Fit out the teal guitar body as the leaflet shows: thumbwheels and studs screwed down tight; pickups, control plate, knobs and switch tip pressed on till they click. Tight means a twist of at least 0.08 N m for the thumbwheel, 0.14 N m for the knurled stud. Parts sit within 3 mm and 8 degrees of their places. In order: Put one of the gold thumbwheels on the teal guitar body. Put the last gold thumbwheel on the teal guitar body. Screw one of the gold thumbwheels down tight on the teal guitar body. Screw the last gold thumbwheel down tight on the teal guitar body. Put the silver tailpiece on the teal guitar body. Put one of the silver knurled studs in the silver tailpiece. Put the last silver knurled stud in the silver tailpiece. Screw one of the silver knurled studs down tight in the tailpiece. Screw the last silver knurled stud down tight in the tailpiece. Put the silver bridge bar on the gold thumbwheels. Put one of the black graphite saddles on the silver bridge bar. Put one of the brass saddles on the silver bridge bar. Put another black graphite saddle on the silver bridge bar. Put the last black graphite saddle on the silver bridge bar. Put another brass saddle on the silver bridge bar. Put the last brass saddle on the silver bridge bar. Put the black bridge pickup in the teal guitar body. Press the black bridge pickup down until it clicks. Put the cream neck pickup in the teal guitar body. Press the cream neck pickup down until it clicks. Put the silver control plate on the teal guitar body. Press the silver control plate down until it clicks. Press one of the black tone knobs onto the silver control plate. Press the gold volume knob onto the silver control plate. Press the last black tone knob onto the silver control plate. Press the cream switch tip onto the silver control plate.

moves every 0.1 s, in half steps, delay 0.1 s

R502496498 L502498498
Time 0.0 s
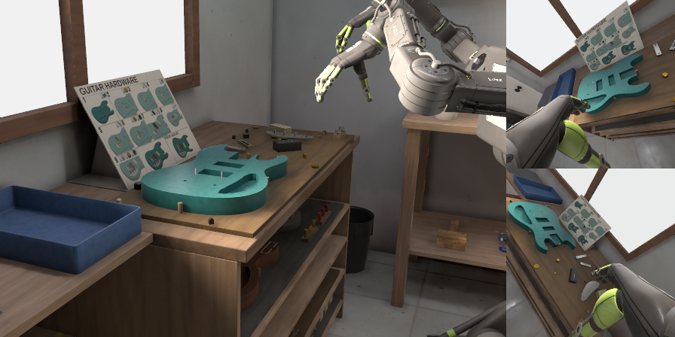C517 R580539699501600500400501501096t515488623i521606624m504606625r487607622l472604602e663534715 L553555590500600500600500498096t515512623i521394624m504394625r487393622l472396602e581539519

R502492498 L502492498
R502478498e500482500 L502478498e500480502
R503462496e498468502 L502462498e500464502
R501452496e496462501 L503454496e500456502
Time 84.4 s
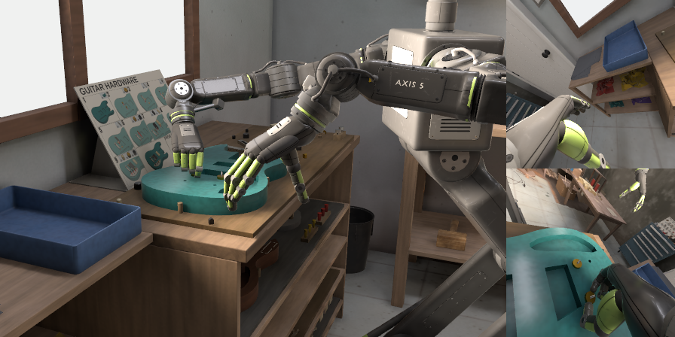C517 R462611593501600500529500404010t517528606i518562607m506543574r490540566l479539560e519554642 L504575466499600500599501514096t515512623i521394624m504394625r487393622l472396602e599533439

Rt501505499i501497499l501500497
R502498502500510500500i500496498m500500497r500500497l501500497
R502498502500532500500i501496498m500500497r500500497l501501497
R502500502500558500500t500504498m500500497
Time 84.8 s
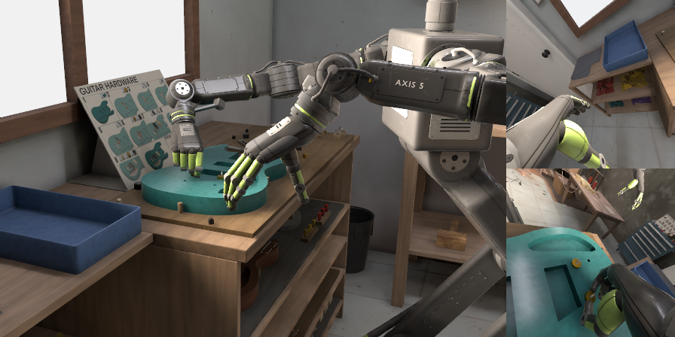C517 R462611594501600500519500402008t518530606i518562607m506543570r490540562l479539556e520556647 L504575466499600500599501514096t515512623i521394624m504394625r487393622l472396602e599533439

R502500502500578500500m500500497r500500497l500500498
R502500502500588502500i501495498m500500497r500500497l500500498
R502500502500586502500t500505497i501494497m500500497l500500498
R502500502498580500500t500506497i501493497m500500497r500501497l500501498
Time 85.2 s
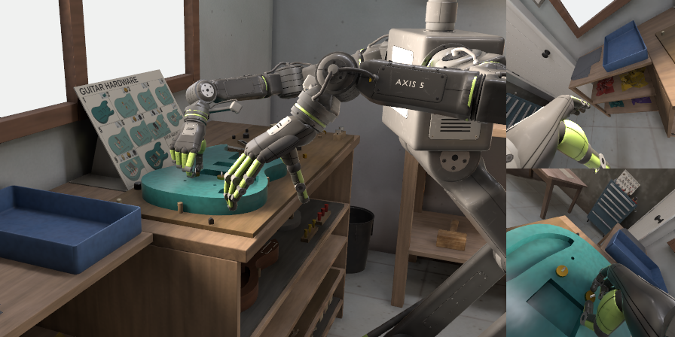C517 R462611594500600501460501408008t518530606i518563607m506543566r490540559l479540553e527557663 L504575466499600500599501514096t515512623i521394624m504394625r487393622l472396602e599533439

R502500502498576500500i501492497
R502500500500576500500m500501498l500501499
R502500500500578500500r499501499l500501499
R502500502500580500500
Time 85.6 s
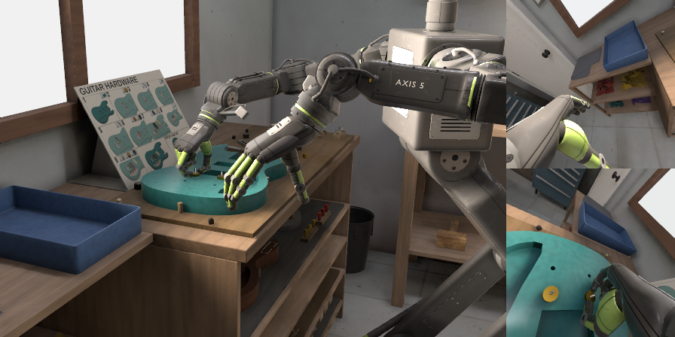C517 R462611594501600500417500444008t517530606i518562608m506544564r490541557l478541552e529556668 L504575466499600500599501514096t515512623i521394624m504394625r487393622l472396602e599533439

R502500502500590498500
R502500502500600498500m500501499r500502499
R502500502502608500500
R502500502502616500500e469518411
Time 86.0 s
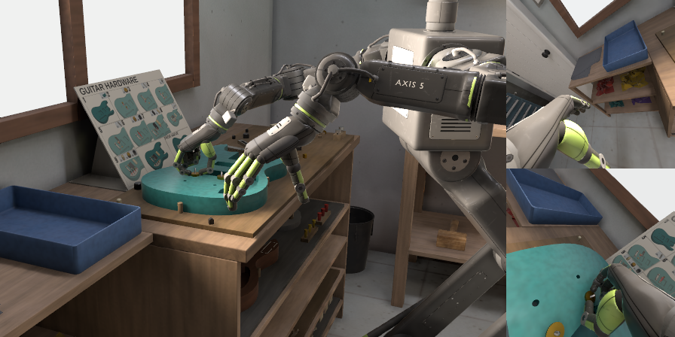C517 R463611594501600499401501512008t517530606i518562608m506545563r490543556l478541551e526560659 L504575466499600500599501514096t515512623i521394624m504394625r487393622l472396602e599533439

R502500502502620498500
R502500502502620498500
R502500502502618498500e479500382
R502502502502618498500e477466384
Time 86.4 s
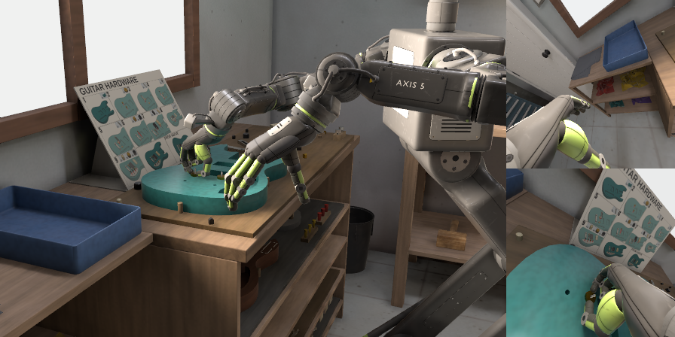C517 R463611594500600499445501584008t517530606i518562608m506545562r490543556l478541551e521563636 L504575465499600500599501514096t515512623i521394624m504394625r487393622l472396602e599533439

R504500503502604498500e481448401
R502500502500580498500
R501498504500550498500e499480445
R503500504500522498500
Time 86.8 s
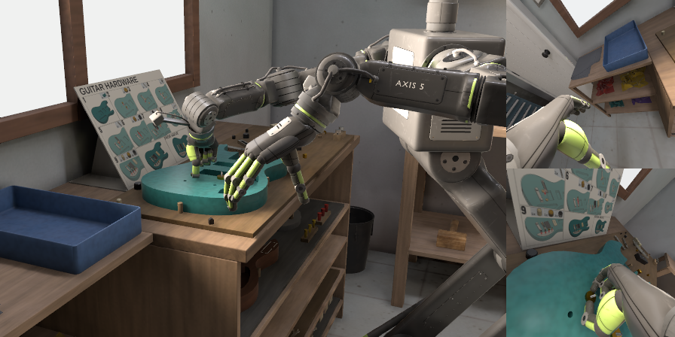C517 R463611594499600500501500600008t516531606i518563608m506545562r490543556l478541551e518555620 L504575465499600500599501514096t515512623i521394624m504394625r487393622l472396602e598533439

hold
hold
R501500504500498498500t501504498i501494497
R501500504500490498500t500501499i500498499
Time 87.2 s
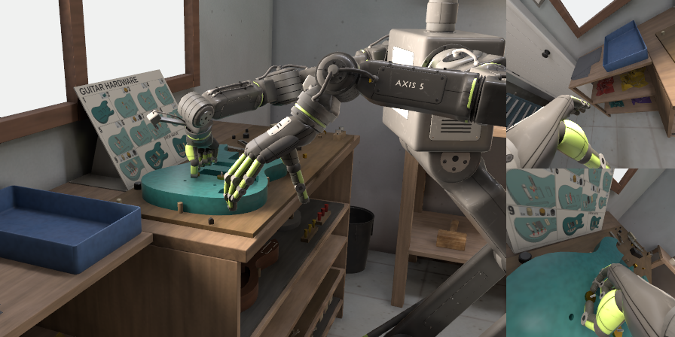C517 R463611594499600500503500600008t517531606i518563608m506545562r490543556l478541551e518555620 L504575466499600500599501514096t515512623i521394624m504394625r487393622l472396602e598533439

R499498504500456498500t500499500i500501500
R499498506500422498500t500496500i500504500
R501498506500398498500e501492601
R501498504500388498500t499497500
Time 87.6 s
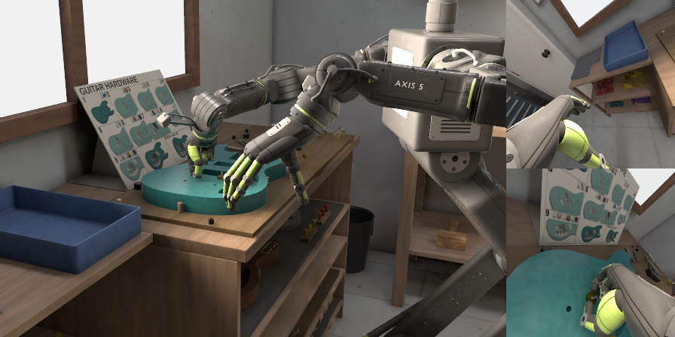C517 R462612594500600500454500589013t517527606i518565608m506545562r490543556l478541551e518555635 L504575466499600500599501514096t515512623i521394624m504394625r487393622l472396602e599533439

R502498502500384498500
R502498502500382498500e521480604
R502498502500382498500
R500498500498384500500i499500500
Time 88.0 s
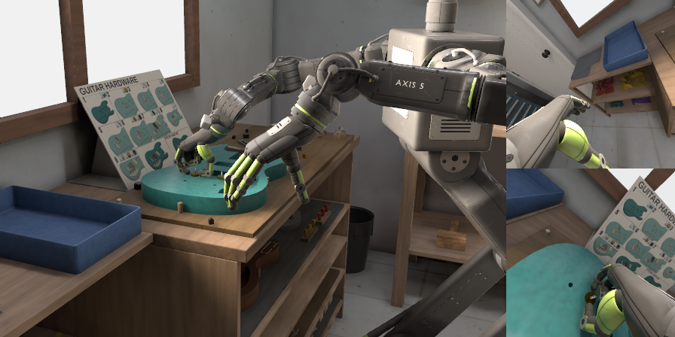C517 R462612594501600500402501522015t516526606i518566608m506545562r490543556l478541551e522551657 L504575466499600500599501514096t515512623i521394624m504394625r487393622l472396602e599533439

R500498500498392500500i499501500m500499502r500499501l500499501e528484566
R500498500498406500500
R500496502498442502500t501501500
hold
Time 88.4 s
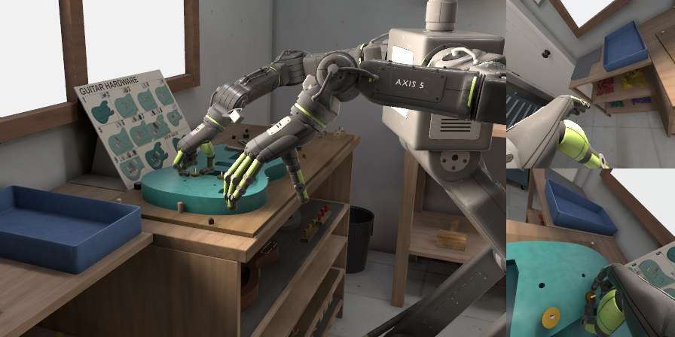C517 R462611594501600500409500458014t516526606i517567608m506544564r490542557l478540552e527549667 L504575466499600500599501514096t515512623i521394624m504394625r487393622l472396602e599533439

R500496502m500500501r500500501l501500501
Rm500499505r500498503l501499504
R500498502500500500500t501504500i501495500m500499510r500498509l501499508
Rt501505500
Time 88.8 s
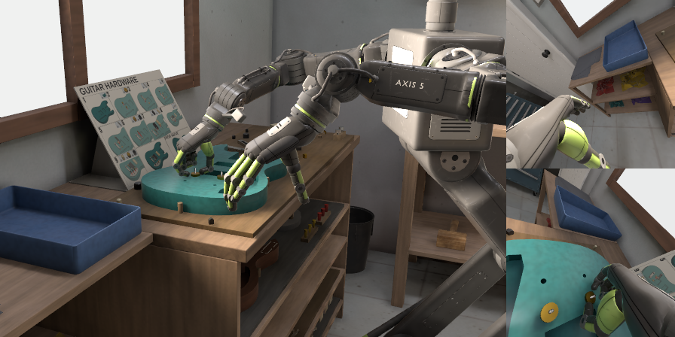C517 R462611594500600499410500457012t517528606i517567608m506543569r490540561l479539556e527549667 L504575466499600500599501514096t515512623i521394624m504394625r487393622l472396602e599533439

Ri501495500
Rt500498500i500495500l500500501
Ri500495500
Rt500501499i500498499m500500499l500500499
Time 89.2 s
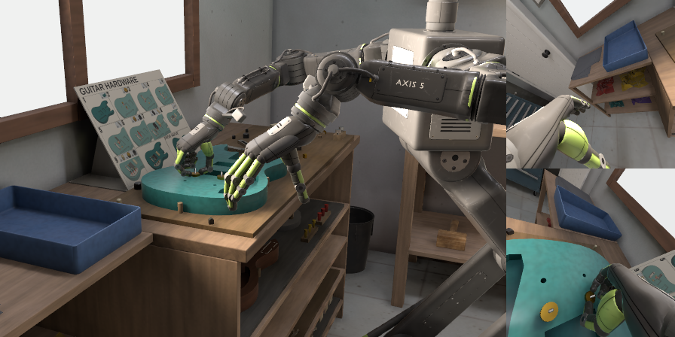C517 R462611594500600499410500457009t517528607i518561608m506543574r490540566l479539560e527549667 L504575466499600500599501514096t515512623i521394624m504394625r487393622l472396602e599533439

Rt501506497i501496497m500500497r500500497l500500497
Rt501510496i501494496l501500497
R502498502500502500500m500500497r500500497
R502498500500516500500t501509496i502492496m500500497r500500497l501501498
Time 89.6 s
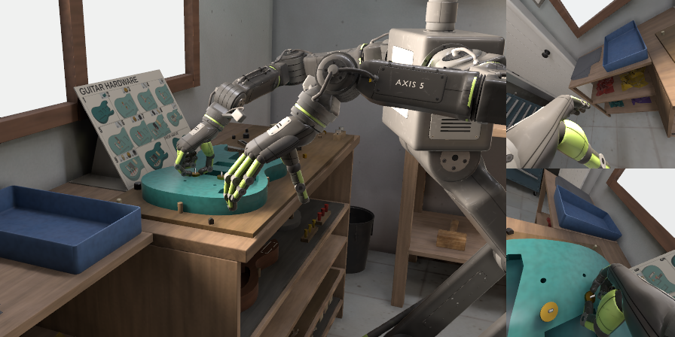C517 R462611594501600500410500457007t517530606i518561607m506543571r490540563l479539557e527549667 L504575466499600500599501514096t515512623i521394624m504394625r487393622l472396602e599533439

R502498500500534500500m500500497l501500498
R502500502500568498500m500500497r500500497l500500498
R502500502500598498500m500500497r500500497l500500498
R502500502500614500500
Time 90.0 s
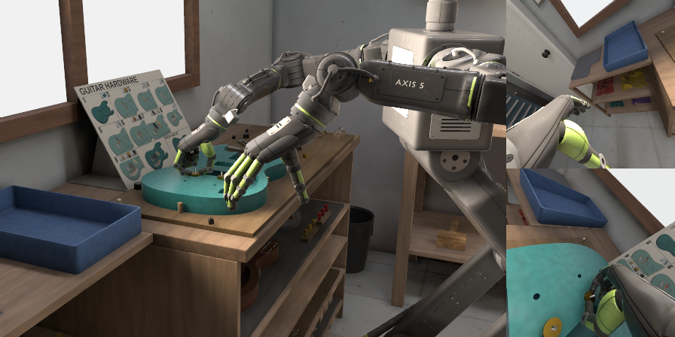C517 R462611595502600500400502502007t517530607i519561608m506543567r490540560l479540555e524552661 L504575466499600500599501514096t515512623i521394624m504394625r487393622l472396602e599533439

R502500500500618502500m500500497r500501497l500501498
R502500500502620502500e472516391
R502500502502620500500
R502500502502618500500m500501498r500501499l500501498
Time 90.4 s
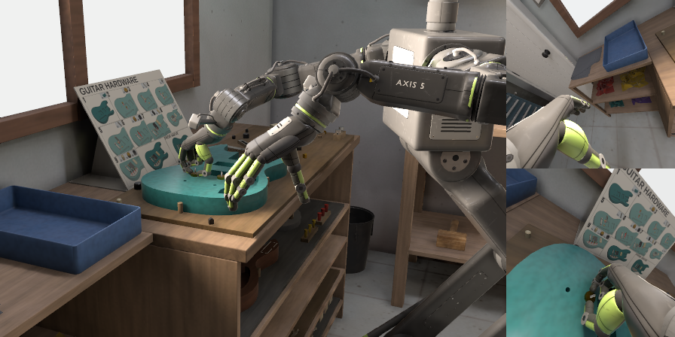C517 R463611594501600499438501578007t516530607i519561608m506543565r490541557l479541553e519556640 L504575466499600500599501514096t515512623i521394624m504394625r487393622l472396602e599533439

R502500502500616500500e493498386
R502500502500592500500
R502498502502560500500m500501499r499501499
R502498502500530500500
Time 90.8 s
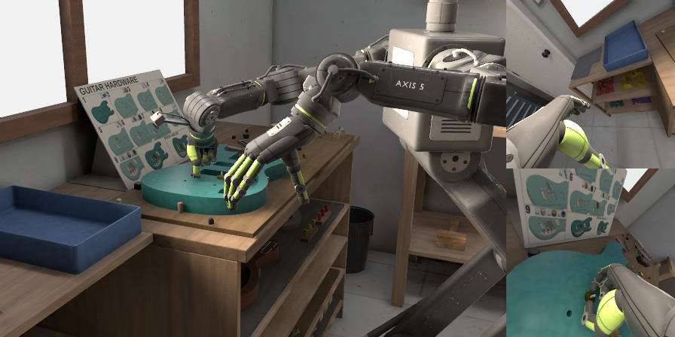C517 R463611594500600500499500600007t516531607i519562608m506545563r490541557l478541551e518555621 L504576465499600500599501514096t515512623i521394624m504394625r487393622l472396602e598533439

R501500504500512500500
hold
hold
R501500504500496500500t502507497i500493497r500501500
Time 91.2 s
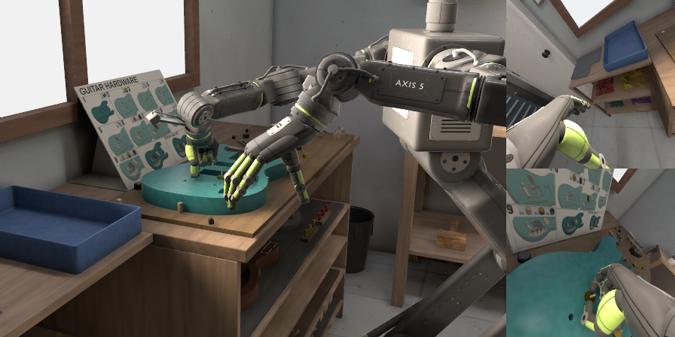C517 R463611594500600500504500600008t517531607i519562608m506545563r490542556l478542551e518555619 L504575466499600500599501514096t515512623i521394624m504394625r487393622l472396602e599533439

R501500504500488500500t501503499i500497499
R499500504500464500500t500499500i500501500r500499500
R499500504500436500500t500497500i501503500r500499500
R499500506500408500500t499495502i500504500e500494593
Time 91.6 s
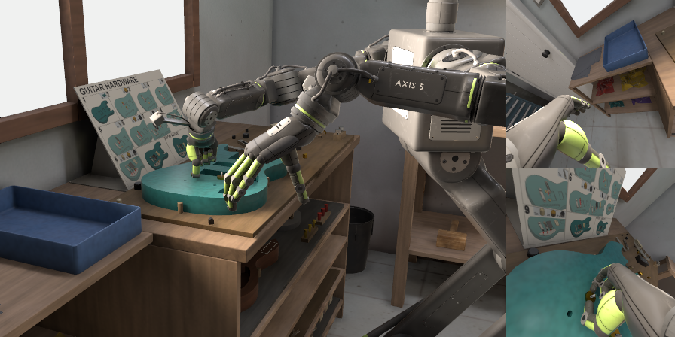C517 R463611594500600500478500597010t517530607i519563608m506545563r490542556l478542551e518556627 L504575466499600500599501514096t515512623i521394624m504394625r487393622l472396602e599533439

R499500506500392500500t499496501
R501498504500384500500t499498500
R502500502500382498500t499499499e520484606
R500498500498382498500
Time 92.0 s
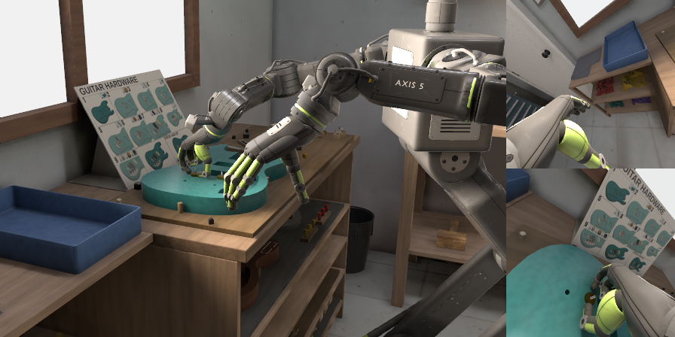C517 R462611595501600500413501549015t516526607i518566608m506545563r490541556l478542551e521553650 L504575466499600500599501514096t515512623i521394624m504394625r487393622l472396602e599533439

R500498500498384500500t500499499e529480588
R500498500498392502500t500501500
R500498500498400502500e520474551
R500498500498410500500
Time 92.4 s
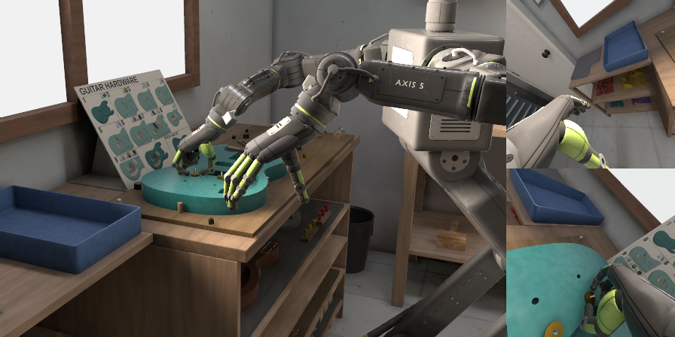C517 R462612594501600500404501471014t516526607i518566607m506545563r490541556l478542551e526548665 L504575466499600500599501514096t515512623i521394624m504394625r487393622l472396602e599533439

R500498500498424500500
R500496500498432500500
R500496500498434500500
R500498500498432502500i500501500m500500501
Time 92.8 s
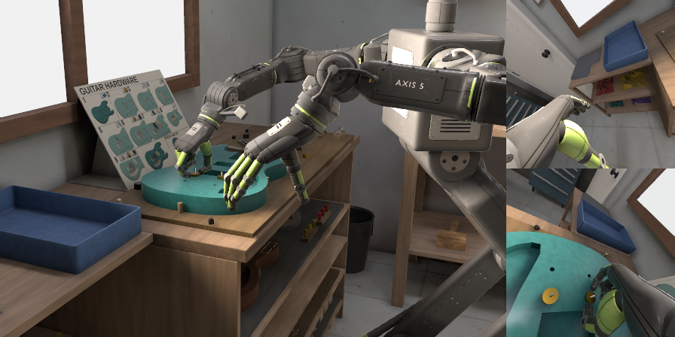C517 R462611594502600500433501426014t516526607i518566608m506545563r490541556l478542551e527547667 L504575466499600500599501514096t515512623i521394624m504394625r487393622l472396602e599533439

R502498500498432502500t501500500m500499505r500499502l501498503
R502500500498450500500i499501500m500499506r500499506l501498505
R502500500m500500506r500499505l500499504
Rm500500506l500499502
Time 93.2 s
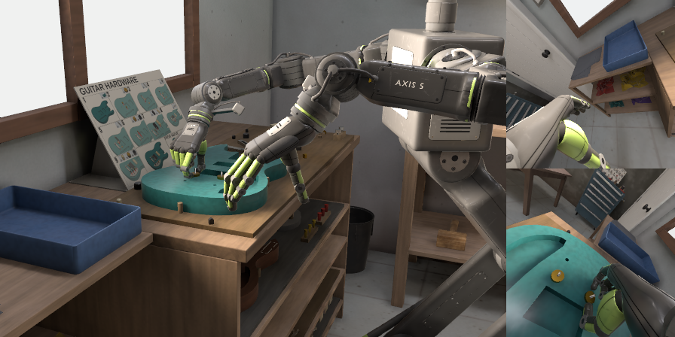C517 R462612594501600499461500408014t517526607i518567608m506544568r490540561l479540555e526551664 L504575466499600500599501514096t515512623i521394624m504394625r487393622l472396602e599533439

R502500502m500499505r500500502l500500502
Rt501500499r500500502
Rr500500502
Rr500500502l500500502
R502500502r500500502
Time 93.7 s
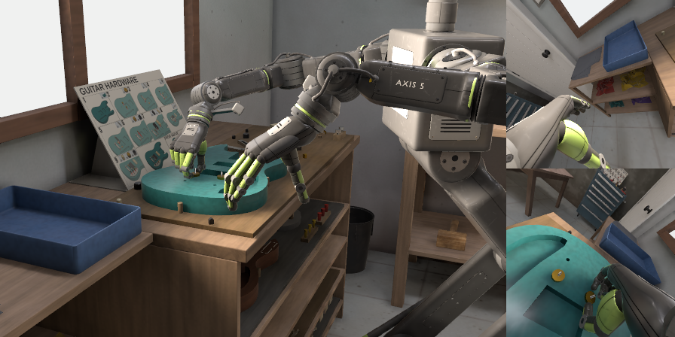C517 R462612594501600499461500408013t518527606i518567607m506543573r490540564l478539558e526551664 L504575466499600500599501514096t515512623i521394624m504394625r487393622l472396602e599533439

Rt500505500i500495500m500500501r500500502l501500502
hold
Rt500501500r500500501
Rt500498500i501496500
Rt500503499i501496499
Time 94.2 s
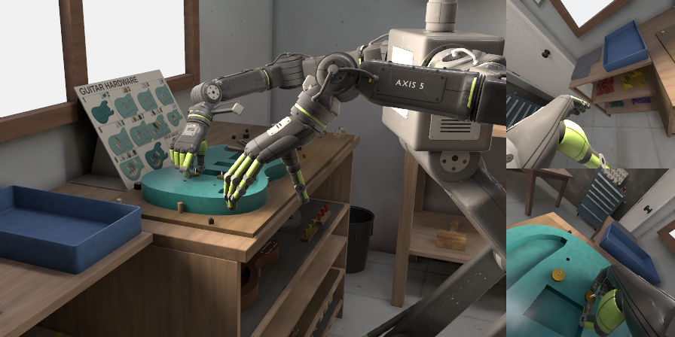C517 R462612594501600499461500408010t518528606i518563607m506543574r490540566l479539559e526551664 L504575466499600500599501514096t515512623i521394624m504394625r487393622l472396602e599533439

Rt501511496i502491496m500500497r500500497l500500498
Rt502518492i503486492
Rt502517492m500500497l500500497
R502500500500502500500t502518491i502484491m500500497r500500497
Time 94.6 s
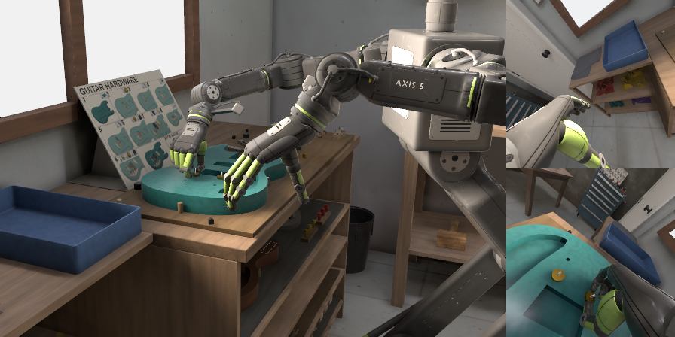C517 R461612594501600499461500408008t517530606i521562607m506543571r490540563l479539557e526551664 L504575466499600500599501514096t515512623i521394624m504394625r487393622l472396602e599533439

R504500501500514500500m500500497l501501498e503488508
R504500501500532500500m500500497r500500497l501501498
R500500502500550500500t503518491m500500497r500500497l501501498
R500500502500560500500
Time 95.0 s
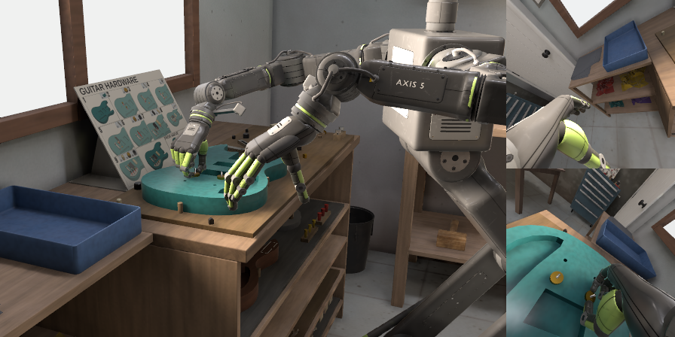C517 R462612594501600500447500415007t518530607i518562608m506543568r490540561l479540555e527548666 L504575466499600500599501514096t515512623i521394624m504394625r487393622l472396602e599533439

R502502502500564500500m500500497r500501497l500500498
R502502502500566500500
R502502502500566500500
R502500500500566500500m500501498r500501498l500501498
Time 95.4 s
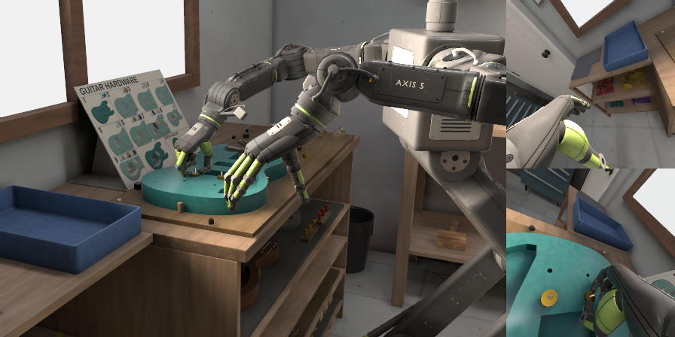C517 R462612594501600499414501449007t519530607i518562608m506543565r490541558l479540553e526545667 L504575466499600500599501514096t515512623i521394624m504394625r487393622l472396602e599533439

R502500500502566500500
R502500500502562502500
R502500500500550502500m500501499r499502499
R500500500500536500500e489502476
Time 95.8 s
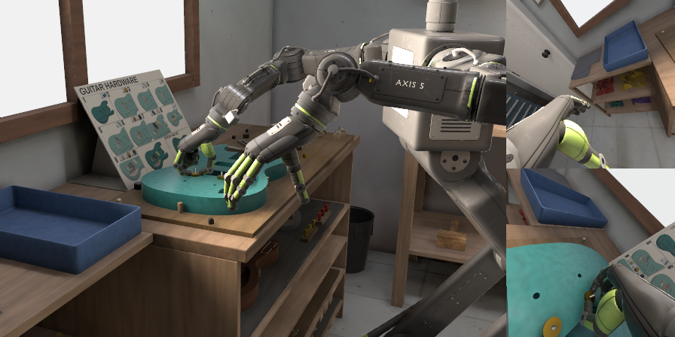C517 R462612595501600500400501492008t519530607i518562608m506544563r490542556l478542551e524547662 L504575466499600500599501514096t515512623i521394624m504394625r487393622l472396602e599533439

R500500500500518500500
R500500500500506500500
hold
hold
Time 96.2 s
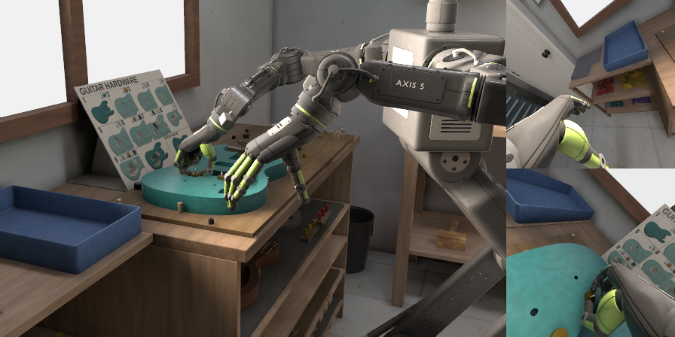C517 R463612595501600499400501504008t518530607i518562608m506545562r490543556l478542551e523547661 L504575466499600500599501514096t515512623i521394624m504394625r487393622l472396602e599533439

R500500502500522500500
R500500502500542500500
R500500500500552500500
R500502502500550500500
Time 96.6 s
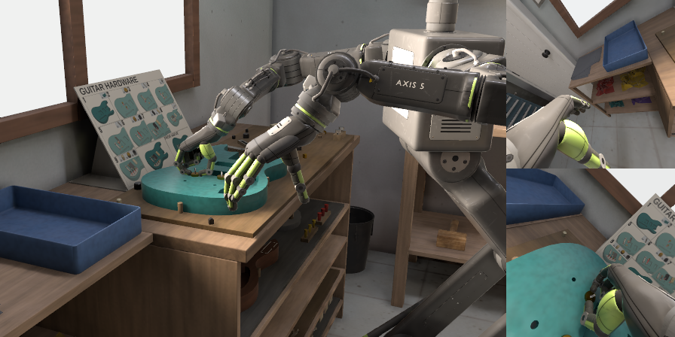C517 R463612594501600499404501528008t517530607i518562608m506545562r490543556l478542551e521549655 L504575466499600500599501514096t515512623i521394624m504394625r487393622l472396602e599533439

R500502502500532500500e490500470
hold
hold
hold
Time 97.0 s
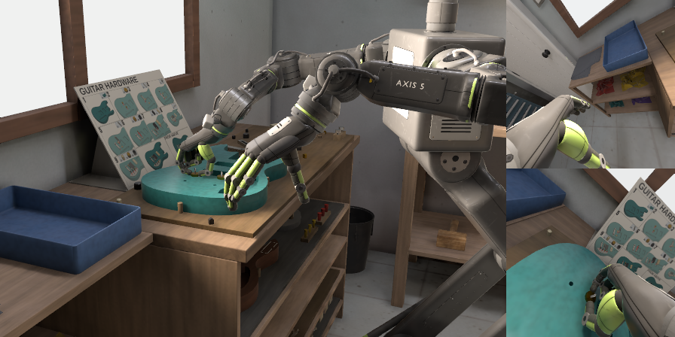C517 R463612594500600499409501541008t515530607i518562608m506545562r490543556l478542551e520548652 L504575466499600500599501514096t515512623i521394624m504394625r487393622l472396602e599533439

R499500504500520498500
R499500504500536498500
R500500502500528500500
hold
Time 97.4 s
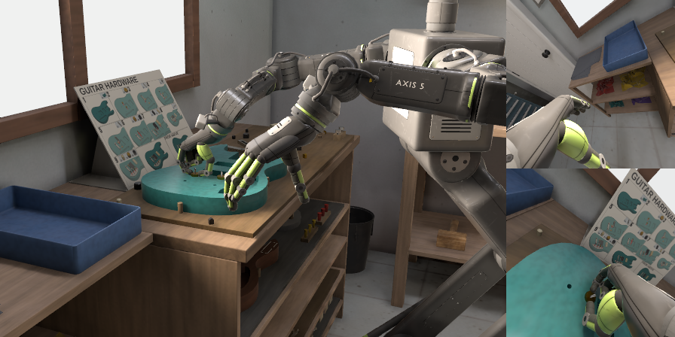C517 R463612594501600499416501555008t514531607i518561608m506545562r490543556l478542551e519549648 L504575466499600500599501514096t515512623i521394624m504394625r487393622l472396602e599533439

hold
R500500502500520500500
R500500502500534500500
R500502502500526500500
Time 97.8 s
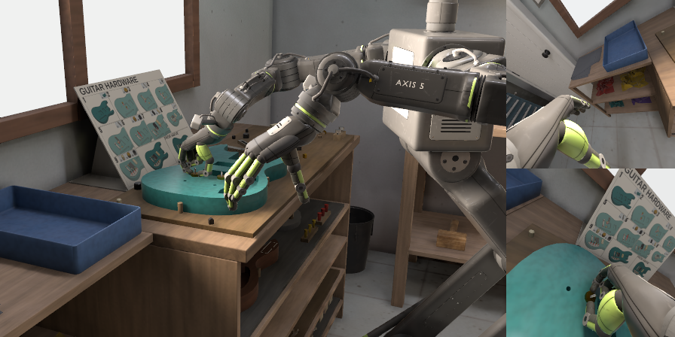C517 R463612594501600499424501565007t514531607i518561608m506545562r490543556l478542551e519550645 L504575466499600500599501514096t515512623i521394624m504394625r487393622l472396602e599533439

hold
Rt508518490
hold
R499500504500504500500
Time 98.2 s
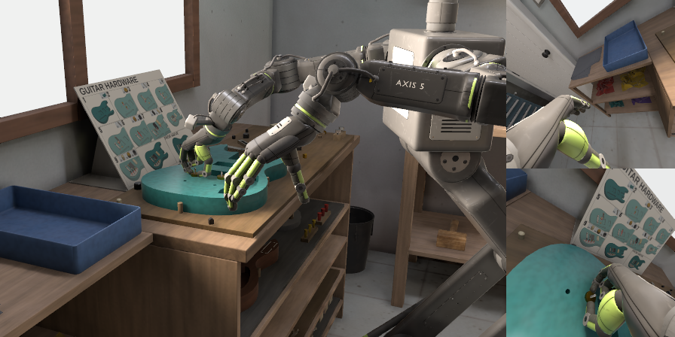C517 R463612594500600499427501568007t514531607i518561608m506545562r490543556l478542551e518551644 L504575466499600500599501514096t515512623i521394624m504394625r487393622l472396602e599533439

R500500502500516500500
R500500502500528500500
R500500502500522500500
hold
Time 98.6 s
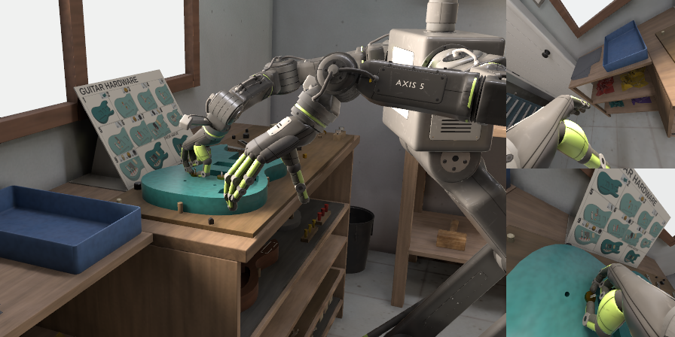C517 R463612594500600500436500577007t514531607i518561608m506545562r490543556l478542551e518552640 L504575466499600500599501514096t515512623i521394624m504394625r487393622l472396602e599533439

hold
Rt507514493i502488493
R500498502t502505498i500495498
Rt500499500i500501500
Rt500496501i500503500
R500498502500502500500t500496501i500504500
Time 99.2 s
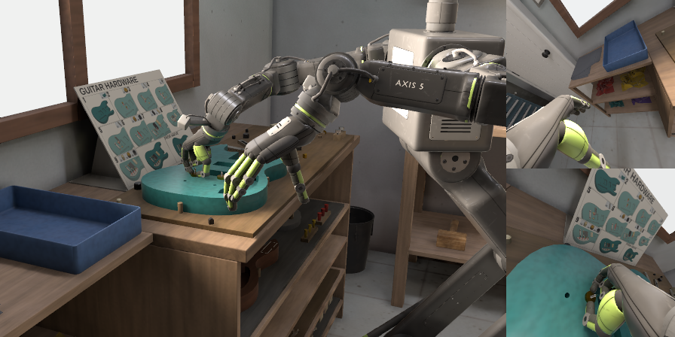C517 R463612594500600500437500578009t514529607i518563608m506545562r490543556l478542551e518552640 L504575466499600500599501514096t515512623i521394624m504394625r487393622l472396602e599533439

hold
Rt500499499
R502496500t500498499i500501500
R502482502t500498499
R502464502t501500500i499501500m500499505r500499502l500499501e496476501
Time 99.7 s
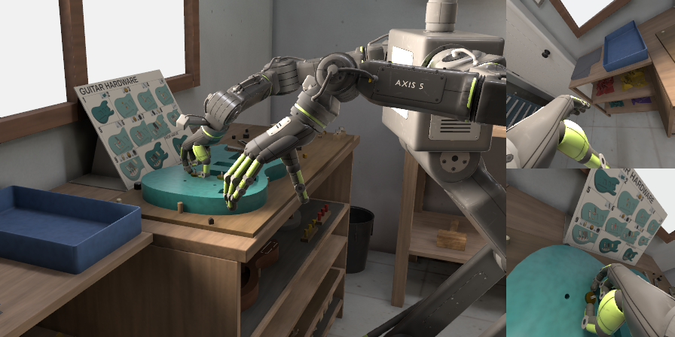C517 R462611594501600500437501578014t514526606i518566608m506545562r490543556l478542551e518551640 L504575466499600500599501514096t515512623i521394624m504394625r487393622l472396602e599533439

R502444502t502501500i499501500m500498507r500498506l500498505
R504432501500496500500t503501500m500499508r500498505l500499504
R508438499500470500500m500500506r500500505l500500505
R512454498500444500500m500500505r500499505l501499504
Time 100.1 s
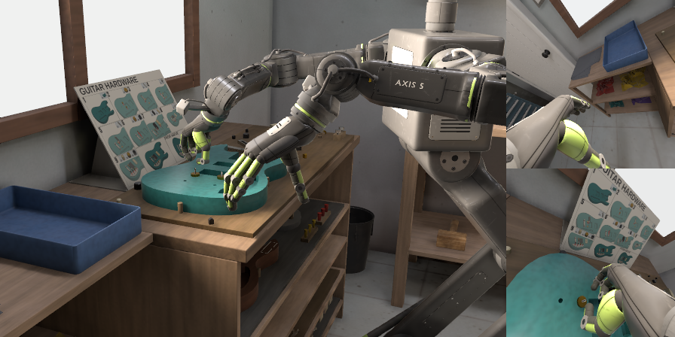C517 R463599594500600500434500575013t516527606i517567608m506543570r490541561l478540555e517544643 L504575466499600500599501514096t515512623i521394624m504394625r487393622l472396602e599533439

R512472498500430500500m500500503r500499505l501499504e512476560
R513482496500424500500m500500502e518480565
R515490496498422498500e520490561
R515492496498424500500e524494562
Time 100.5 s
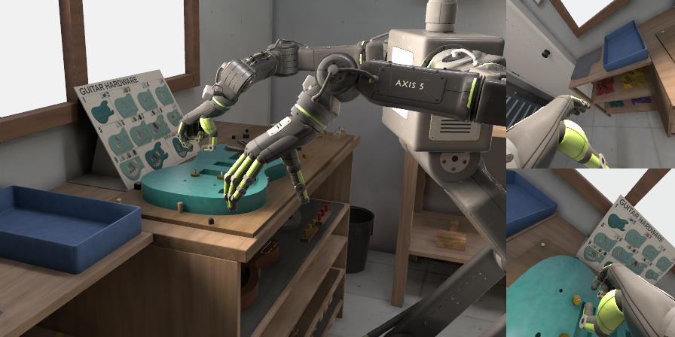C517 R465594593501600500405501532014t517527606i517567608m506543574r490540566l479539559e521540657 L504575466499600500599501514096t515512623i521394624m504394625r487393622l472396602e599534439

R515492496498424500500
R517494496500422500500
R515496496498422500500
R515498496498424500500
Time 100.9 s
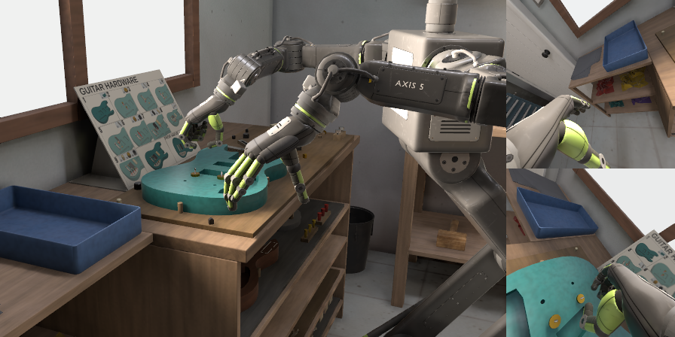C517 R468593592501600500403501475014t517527606i517567608m506543574r490540566l479539559e526540668 L504575466499600500599501514096t515512623i521394624m504394625r487393622l472396602e599534439

R515498496498424500500e515498524
R515498496498424500500
R513498496500424500500
R515500496500422500500
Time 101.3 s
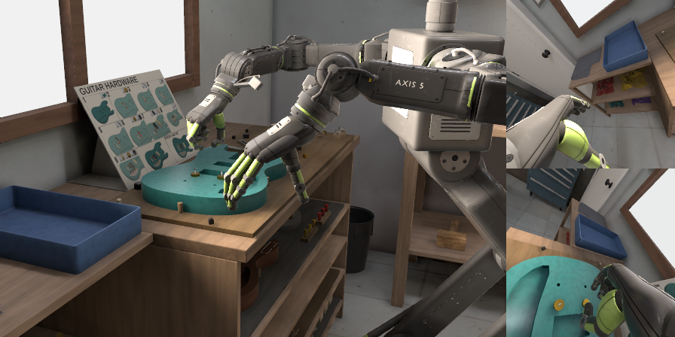C517 R471592590501600500432501427014t517527606i517567608m506543574r490540566l479539559e529540671 L504575466499600500599501514096t515512623i521394624m504394625r487393622l472396602e599533439

R515498496498422500500
R515500496498422500500
R515500496500422500500
R517502496500422500500
